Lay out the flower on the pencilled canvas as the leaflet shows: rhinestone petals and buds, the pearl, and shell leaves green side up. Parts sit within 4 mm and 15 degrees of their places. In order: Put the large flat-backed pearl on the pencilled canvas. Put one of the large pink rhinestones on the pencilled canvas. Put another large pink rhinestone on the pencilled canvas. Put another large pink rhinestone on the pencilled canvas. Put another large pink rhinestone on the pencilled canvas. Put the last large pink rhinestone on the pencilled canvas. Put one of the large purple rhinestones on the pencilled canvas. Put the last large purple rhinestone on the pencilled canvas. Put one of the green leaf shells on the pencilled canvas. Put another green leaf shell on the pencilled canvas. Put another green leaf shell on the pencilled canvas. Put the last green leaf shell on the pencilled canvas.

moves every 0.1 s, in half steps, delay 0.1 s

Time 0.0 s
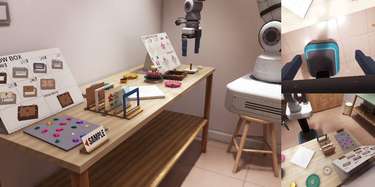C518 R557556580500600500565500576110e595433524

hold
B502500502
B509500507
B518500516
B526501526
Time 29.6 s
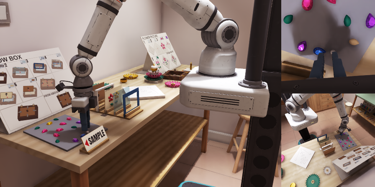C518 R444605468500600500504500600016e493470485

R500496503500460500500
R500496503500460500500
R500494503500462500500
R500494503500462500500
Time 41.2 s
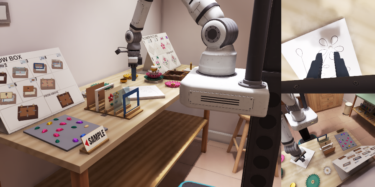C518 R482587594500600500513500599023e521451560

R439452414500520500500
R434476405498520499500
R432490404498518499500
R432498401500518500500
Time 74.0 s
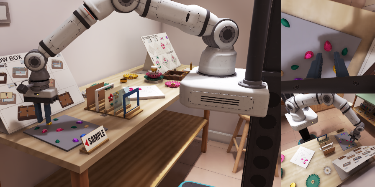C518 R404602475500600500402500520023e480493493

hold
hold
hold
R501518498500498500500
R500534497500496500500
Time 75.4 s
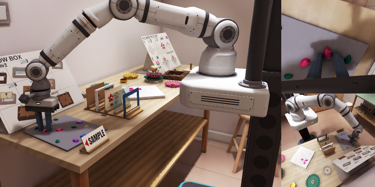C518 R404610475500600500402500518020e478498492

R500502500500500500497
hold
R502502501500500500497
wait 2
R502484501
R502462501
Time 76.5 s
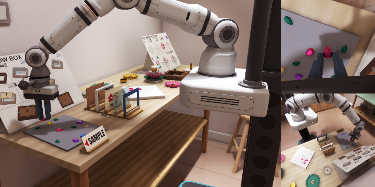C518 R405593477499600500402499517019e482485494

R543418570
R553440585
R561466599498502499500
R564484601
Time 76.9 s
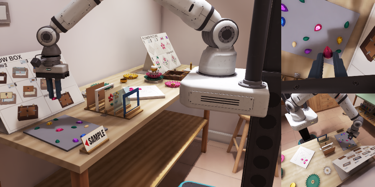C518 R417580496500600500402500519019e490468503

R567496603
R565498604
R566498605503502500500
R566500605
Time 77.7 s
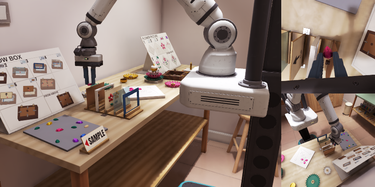C518 R443580537499600499402499521019e503452525

R565498604
R566500605
R566500605501502498500
R565500604
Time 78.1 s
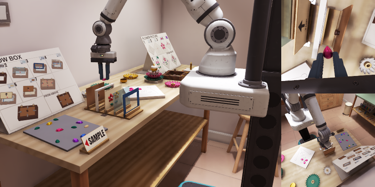C518 R455580555500600499402500522019e510449536

R563500603
R565500604502502501500
R565498604
R566500605
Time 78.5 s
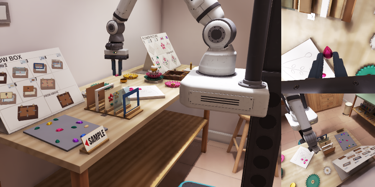C518 R468580576499600500403499523019e517448547

R565504604501502498500
R563510603
R561526599
R557544591
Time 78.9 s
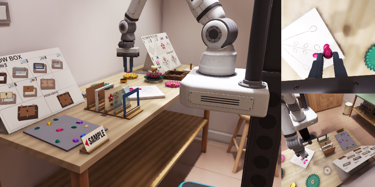C518 R481582596500600500403500524019e522450559

R544566571500502500500
R531576548
R516572525
R506554512
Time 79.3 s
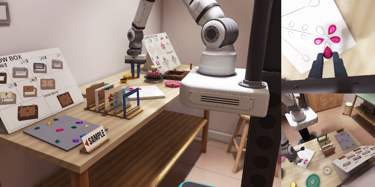C518 R488596607500600499403500525019e521459571

R502530501
hold
hold
R500500500
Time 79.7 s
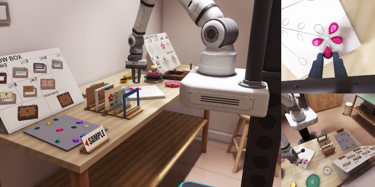C518 R488600607500600500403500525019e520461572

hold
R500510500500502500500
R501526498
R501536498
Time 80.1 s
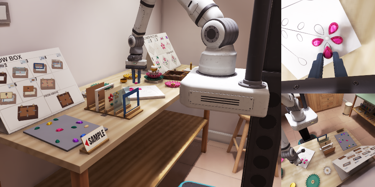C518 R488603607500600500403500525019e519463573

R500534500
R500524500
R500514500
R500508500500500500504
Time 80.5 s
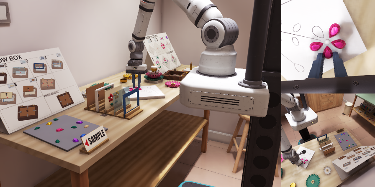C518 R488608607500600500403500525019e517467575

hold
hold
hold
hold
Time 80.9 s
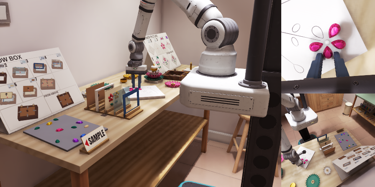C518 R488608607500600500403500525023e517467575

hold
R500482500
R500460500
R498432496502504501500
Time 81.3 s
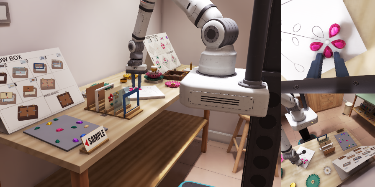C518 R488605607500600500403500525023e518465574

R492416487500508500500
R481406468500512500500
R471408448500514500500
R461426426500516500500
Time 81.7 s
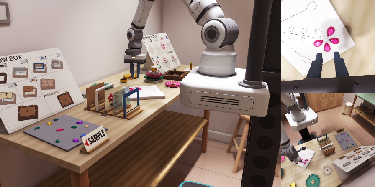C518 R484585600499600501406499534023e523452564

R453450410498518499500
R447474400498518499500
R444488398498516499500
R444496395500516500500
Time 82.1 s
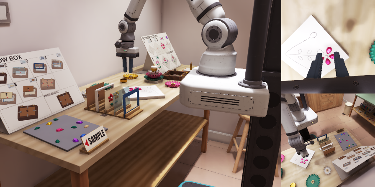C518 R474580583500600500410500543023e520447551

R444500395500518500500
R444502395500518500500
R444500395499516502500
R444500395499516502500
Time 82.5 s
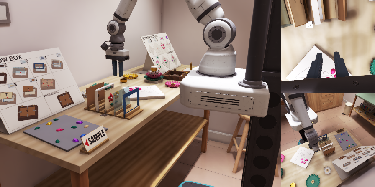C518 R463580562500600501416500554023e514447539

R444500395497516500500
R443500397498518499500
R443500397500518500500
R444500395500516500500
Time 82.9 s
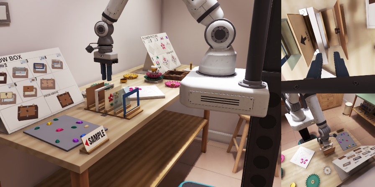C518 R450580538500600501424500565023e508449528

R444500395499516502500
R443500397499516502500
R445500396499516502500
R444500395500516500500
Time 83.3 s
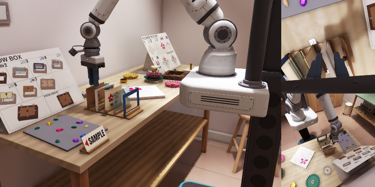C518 R439580518500600501432499573023e502453517

R444500395498518499500
R443500397497518500500
R443500397499518502500
R445506396499516502500
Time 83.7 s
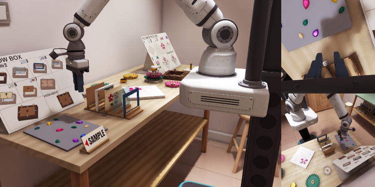C518 R427580497500600501441500581023e497459506

R445516396500516500500
R449536404500516500500
R454556415500516500500
R465574436499518502500
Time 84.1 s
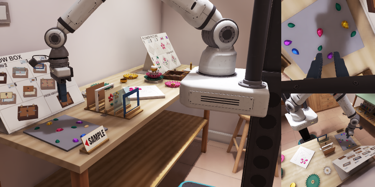C518 R418586480501600501449500586023e490471496

R478582459499518502500
R489574482499514502500
R496556492499510502500
R498530499499506502500
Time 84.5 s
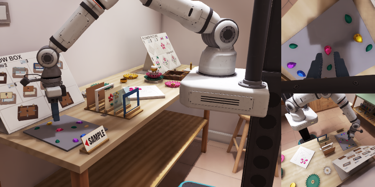C518 R415601474500600500458500591023e484483492

hold
hold
hold
hold
R500518500
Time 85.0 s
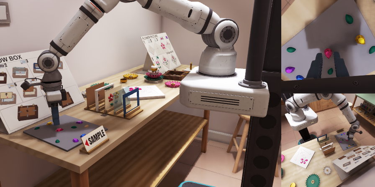C518 R415602475500600500459500591023e484484492

R500534500
R500542500
R500530500
R501520498
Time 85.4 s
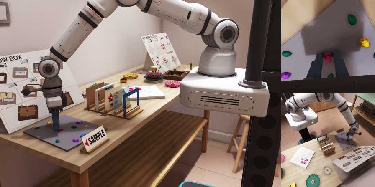C518 R415609475500600500459500591023e482488491

R500510500
hold
hold
R500502500500498500497
hold
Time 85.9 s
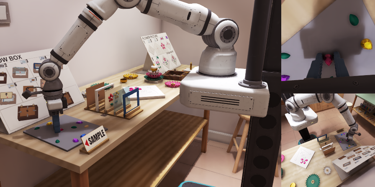C518 R415610474500600500459500591023e482489491

hold
R500502500500500500497
hold
R500502500500500500497
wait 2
R500484500
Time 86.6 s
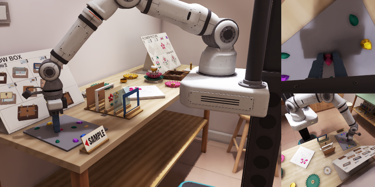C518 R415610474500600500459500591019e482489491

R502462501
R502432504500494500500
R507414510500486500500
R516402525500476500500
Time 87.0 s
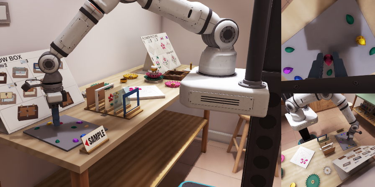C518 R416597476499600500453500588019e485481492

R526402542500472500500
R540416563501470498500
R550438580500470497500
R557464593500468497500
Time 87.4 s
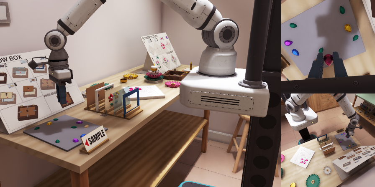C518 R424581489500600500436500577019e493465499

R560482600500468500500
R564494601500468500500
R563498600500470500500
R563500600501470498500
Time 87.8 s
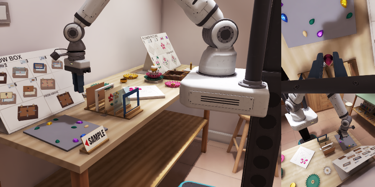C518 R435580506500600499422500563019e500455510

R561500601503470500500
R564500601500468500500
R564498601500468500500
R561498601500468500500
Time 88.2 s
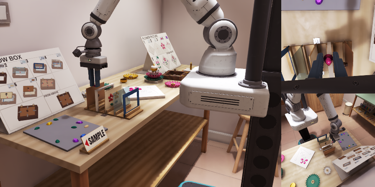C518 R449580529500600499409500542019e506449521

R561500601503470500500
R563500600501470498500
R564500601501470498500
R563498600500468500500
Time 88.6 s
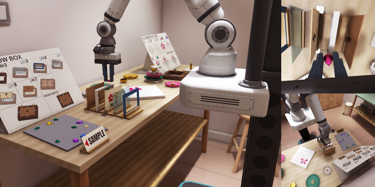C518 R462580549500600500403500522019e512446532

R563498600500468500500
R561498601500468500500
R563500603503470500500
R561504601503470500500
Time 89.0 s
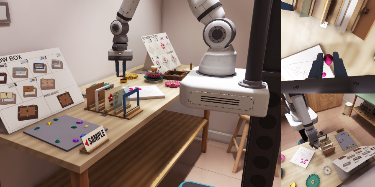C518 R473580567500600500400500503019e519444543

R561512599500468500500
R559528595500468500500
R555546587500468500500
R542566567503470500500
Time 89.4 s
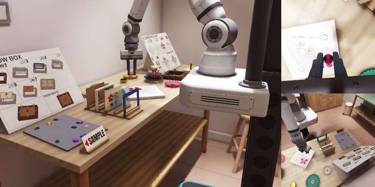C518 R485585586500600499402499482019e523447555

R528576546503470500500
R515570524501474498500
R506554509500478500500
R502530501
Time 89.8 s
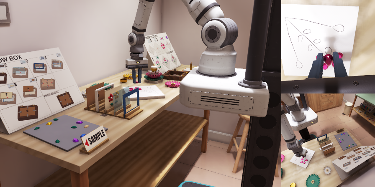C518 R489599592500600499407500464019e518456565

R500510500502496501500
R500500500
hold
hold
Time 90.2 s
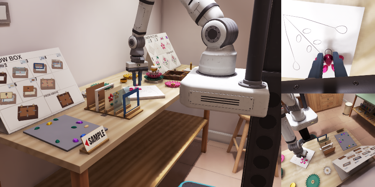C518 R489600592500600500407500462019e518457565

R500516500
R500532500
R500540500
R500532500
R500518500
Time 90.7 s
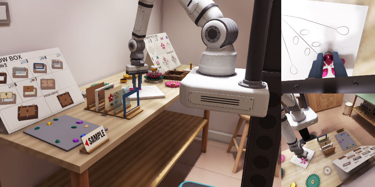C518 R489606592500600500407500462019e515462568

R500510500500500500504
hold
hold
hold
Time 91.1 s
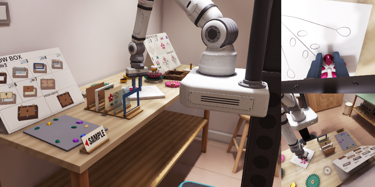C518 R489608592500600500407500462023e514463568

hold
hold
R500482500
R501460498
R499434494500498500500
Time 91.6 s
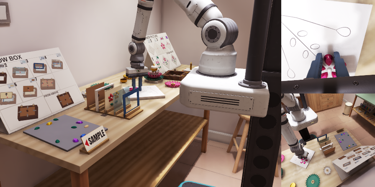C518 R489606592500600500407500462023e516460567

R495418486
R487408470500496500500
R481410448500494500500
R472426424500492500500
